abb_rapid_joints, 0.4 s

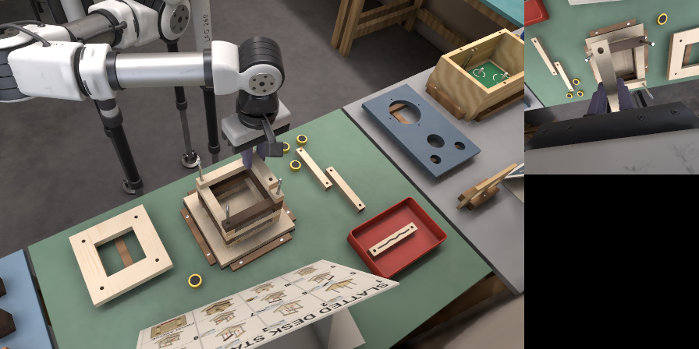R joints 64 106 -77 124 -70 92 63, 620 9 245, 0 0 -100, -1 -100 0, 19. Torso joints 660. Base. Camera 980 -242 841, -45 34 -83, 53 84 6
MoveAbsJ [63.8,105.7,-76.8,123.9,-69.7,91.6,62.7], vmax, fine, tool0;
g_MoveTo 19.3;
Set_torso [659.9];
Set_base [0.0,0.0,0.0];

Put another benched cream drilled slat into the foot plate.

MoveAbsJ [75.9,102.8,-76.1,125.9,-71.5,93.6,52.6], vmax, fine, tool0;
g_MoveTo 0.3;
Set_base [0.1,0.0,0.0];
